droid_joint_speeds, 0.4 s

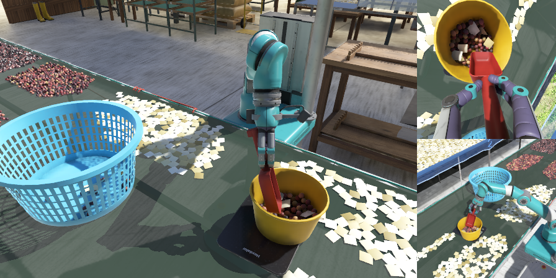R joints -30 46 36 -23 91 -24, 547 305 186, 28 25 -93, 84 40 37, 10, tips 0 -12 121, 10 9 122, -10 16 122. Torso joints 507. Camera 1053 545 608, -65 -52 -55, -62 79 -2

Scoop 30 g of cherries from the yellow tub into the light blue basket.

[-0.15, -0.01, 0.08, -0.45, -0.04, -0.28, 1.00, 0.000, 0.000, 0.000, 0.000, 0.000, 0.000, 0.000, 0.000, 0.000, 0.000]
